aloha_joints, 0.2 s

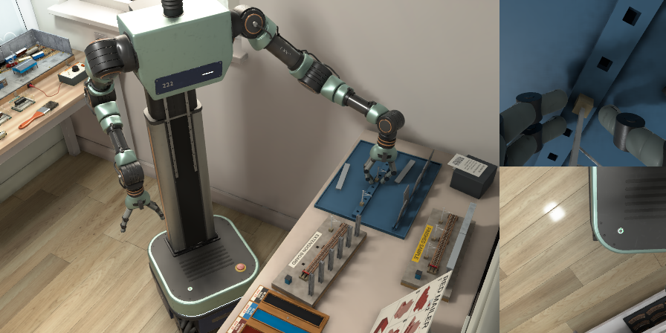R joints -49 1 107 0 -58 -90, 99 -240 670, 0 0 -100, -1 100 0, 126, tips 0 -75 146, 12 74 147, -12 74 147. L joints 15 41 62 48 -84 -144, 455 538 812, 3 -13 -99, 57 81 -9, 24, tips 0 21 145, 12 -20 147, -12 -20 147. Torso joints 782. Base. Camera 1613 -503 2139, -70 33 -64, 45 89 -4
[0.256, 0.724, 1.074, 0.830, -1.462, -2.518, 0.19, 0.000, 0.021, 0.145, 0.012, -0.020, 0.147, -0.012, -0.020, 0.147, -0.854, 0.010, 1.861, 0.005, -1.011, -1.575, 1.00, 0.000, -0.075, 0.146, 0.012, 0.074, 0.147, -0.012, 0.074, 0.147, 0.782, 0.000, 0.000, 0.000]

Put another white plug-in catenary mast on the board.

[0.258, 0.723, 1.071, 0.831, -1.464, -2.520, 0.17, 0.000, 0.018, 0.146, 0.012, -0.017, 0.148, -0.012, -0.020, 0.147, -0.853, 0.011, 1.861, 0.006, -1.011, -1.575, 1.00, 0.000, -0.075, 0.146, 0.012, 0.074, 0.147, -0.012, 0.074, 0.147, 0.782, 0.000, 0.000, 0.000]
